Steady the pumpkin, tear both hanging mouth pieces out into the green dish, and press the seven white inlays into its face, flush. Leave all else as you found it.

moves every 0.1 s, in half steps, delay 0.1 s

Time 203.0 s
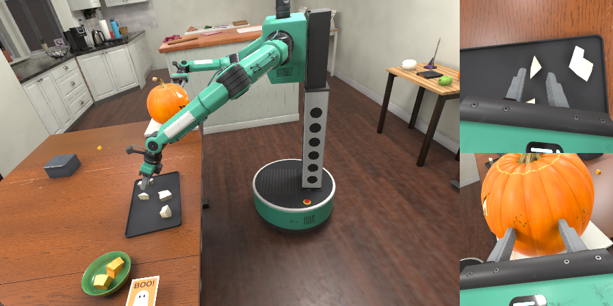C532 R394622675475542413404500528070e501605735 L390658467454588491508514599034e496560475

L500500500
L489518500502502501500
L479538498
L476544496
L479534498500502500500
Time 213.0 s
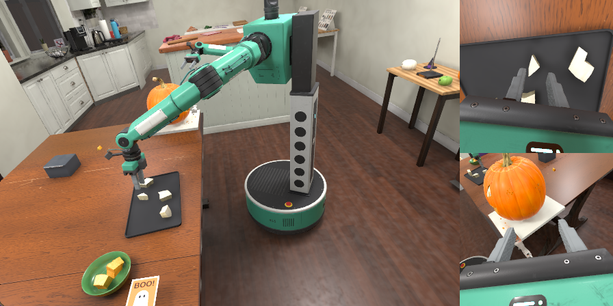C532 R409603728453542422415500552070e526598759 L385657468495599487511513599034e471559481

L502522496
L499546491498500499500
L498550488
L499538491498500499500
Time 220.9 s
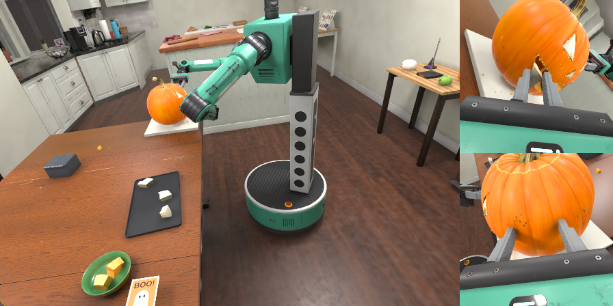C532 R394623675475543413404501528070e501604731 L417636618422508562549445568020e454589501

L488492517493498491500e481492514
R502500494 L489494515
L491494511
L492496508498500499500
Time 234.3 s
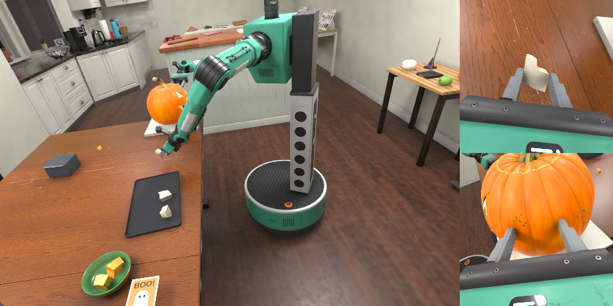C532 R394623675475543413404501528070e501604731 L395659539433561542537479590041e478552478

L543492623513502540500
L544490621514502539500
L545486624514502539500
L546484622512500538500
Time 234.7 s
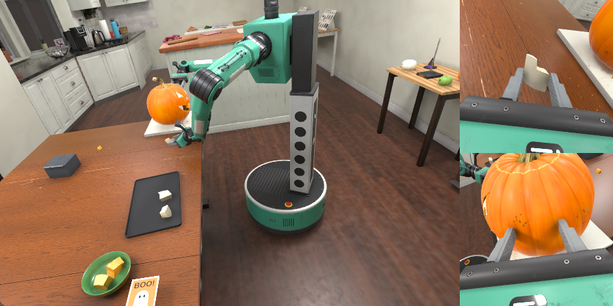C532 R394623675475542413404501528070e501604731 L405657567419532548545482587041e467569485

L550480623510500537500
L550478617509498534500
L552476618508498532500
L555474617507498529500
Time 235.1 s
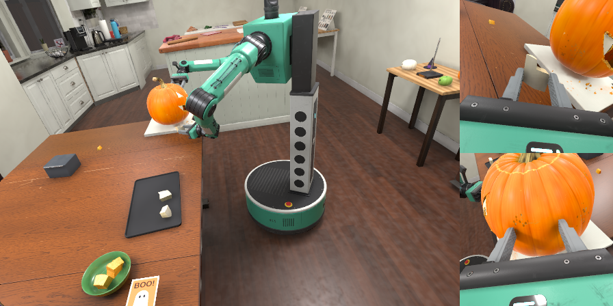C532 R394623675475542413404501528070e501604731 L416653592413507549548487587041e460591496

L554472614505498528500
L552470612504498526500
L546468611505498524500
L526472592503498519500e486566574
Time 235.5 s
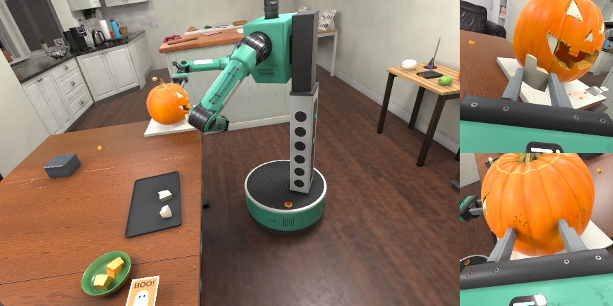C532 R394623675475542413404501528070e501604731 L425648613413489548548493587041e458607508

L495480557501498509500e481530549
L479488528
L485494511
hold
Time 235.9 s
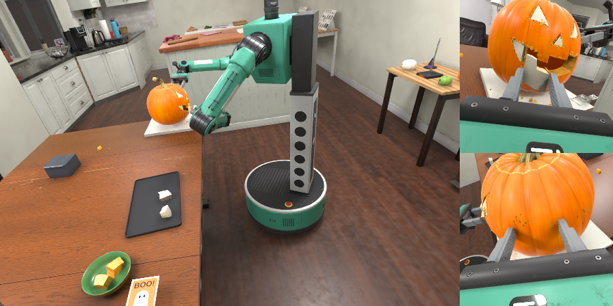C532 R394623675475542413404501528070e501604731 L425644628413482546547495588041e455615519

hold
L503498499
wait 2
L503500499
hold
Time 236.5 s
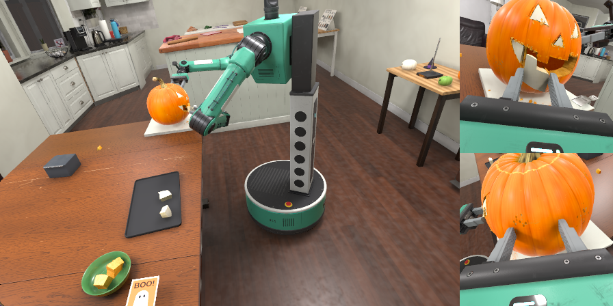C532 R394623675475542413404501528070e501604731 L425644628413482546548495588041e455615519

hold
hold
L491494505501500503500
L480492511
L478492510
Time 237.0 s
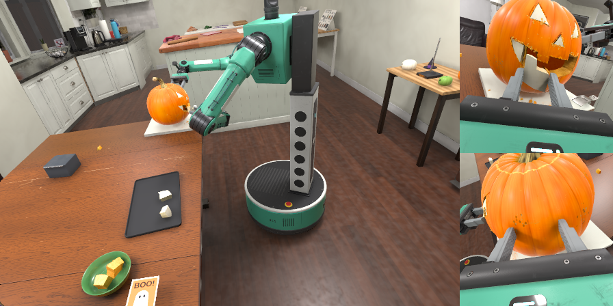C532 R394623675475542413404501528070e501604731 L425643628413481546548495588041e455615520

L483492508
L487494505
L491496505
L494496504
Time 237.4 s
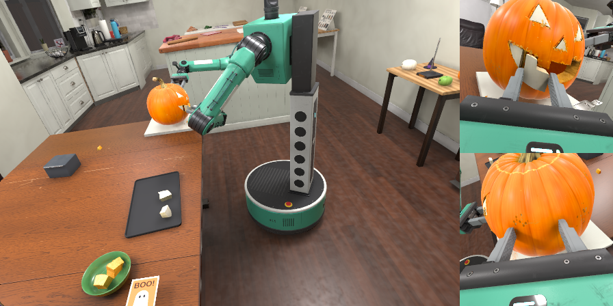C532 R394623675475542413404501528070e501604731 L420642630413481546548495588041e453615521

L499498502
hold
hold
L497498503
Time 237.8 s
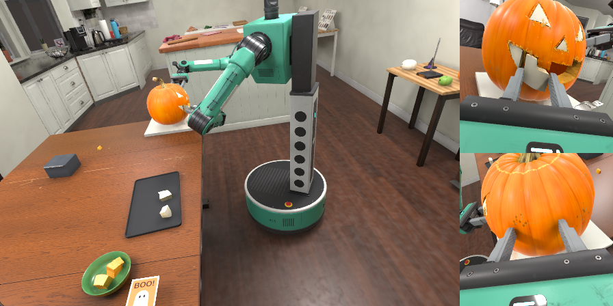C532 R394623675475542413404501528070e501604731 L419642631413481546548495588041e453615521

L491498507
L487498510500498500500
L489498511
L495498507
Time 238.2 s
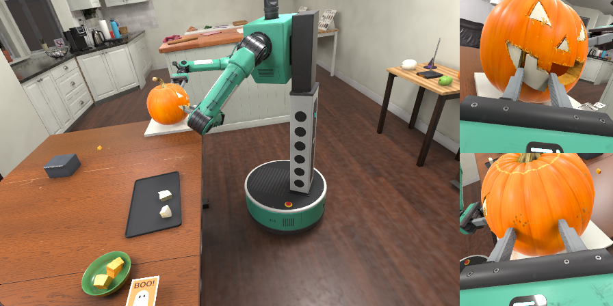C532 R394623675475542413404501528070e501604731 L417642632413481545547495588041e453616523

hold
hold
L499498502500500500511
hold
hold
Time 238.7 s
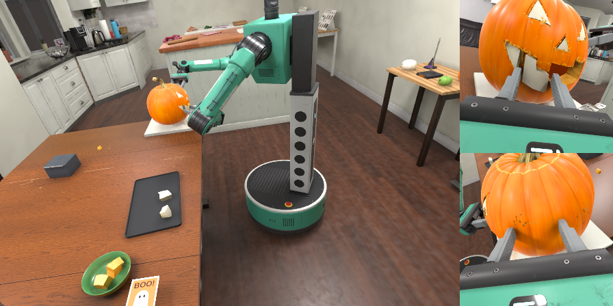C532 R394623675475542413404501528070e501604731 L417642633413481545547495588052e453616523

hold
L508500497
L518502493
L518502484498500499500
L504502471496500494500e498480480
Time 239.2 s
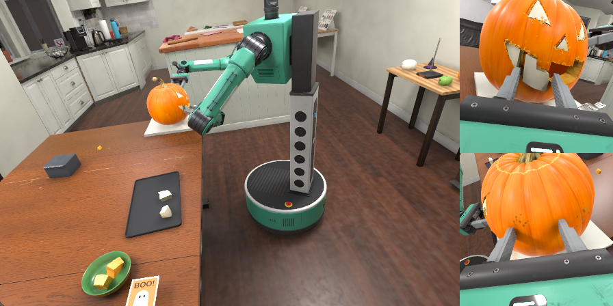C532 R394623675475542413404501528070e501604731 L419643632413481545547495588052e453616522

L490500463493498491500
L485498463493496491500
L485496474494498493500
L489496491
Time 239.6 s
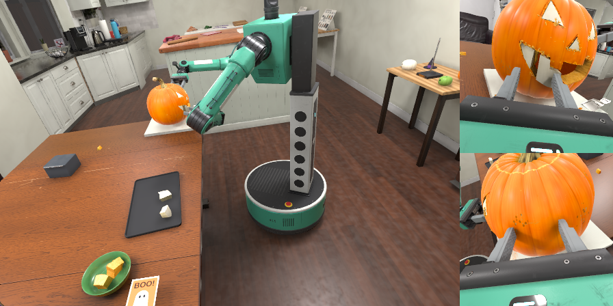C532 R394623675475542413404501528070e501604731 L417643625411489544545497589052e453610516

L490494502
L491496507
L490496504
L491496505
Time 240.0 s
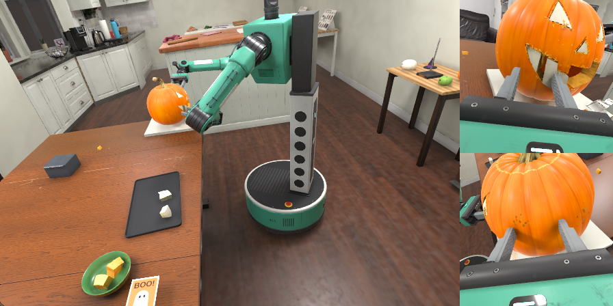C532 R394623675475542413404501528070e501604731 L414643625411489545545497589052e452610516

L494496504
hold
hold
L519500491500498500510
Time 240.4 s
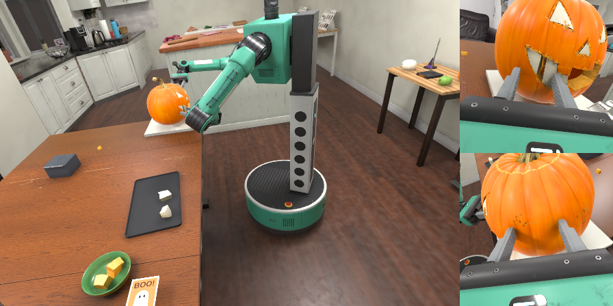C532 R394623675475542413404501528070e501604731 L413642625411489545545497589052e452609516

L539504475
L548508442501498498500
L540508411500498496500e523460440
L524508388499496493500e524440430
